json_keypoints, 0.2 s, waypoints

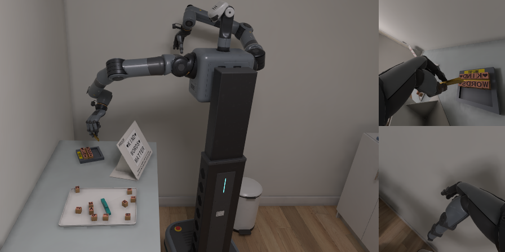R 496 87 551, 0 0 -100, 100 0 0, 96, tips 17 -13 122, 29 106 123, 6 107 125, -18 107 121. L 227 620 142, -24 -7 -97, 72 -68 -13, 0, tips 16 -39 123, 24 -55 124, 6 -45 64, -14 -43 57. Base. Camera -1386 693 959, 85 -32 -42, -32 -94 8
{"right": {"points": [495.9, 87.3, 671.2, 438.2, 87.2, 551.1, 554.2, 87.2, 551.3], "thumb": [16.8, -12.7, 121.9], "index": [29.1, 106.0, 123.5], "middle": [5.6, 107.0, 124.6], "ring": [-18.0, 106.8, 121.1]}, "left": {"points": [255.9, 628.6, 257.9, 234.2, 613.2, 140.5, 219.7, 626.7, 143.1], "thumb": [16.2, -38.6, 123.1], "index": [24.2, -54.9, 124.1], "middle": [5.6, -44.5, 64.1], "ring": [-13.6, -43.1, 56.9]}, "base": [0.0, 0.0, 0.000]}

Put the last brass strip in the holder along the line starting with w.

{"right": {"points": [498.0, 85.6, 670.7, 440.0, 85.6, 550.8, 556.0, 85.6, 550.7]}, "left": {"points": [273.6, 629.4, 197.9, 247.1, 613.4, 81.6, 235.3, 629.3, 83.8], "thumb": [17.5, -45.3, 121.3], "index": [23.3, -48.6, 121.6], "middle": [5.6, -43.9, 64.5], "ring": [-13.4, -42.5, 57.3]}}
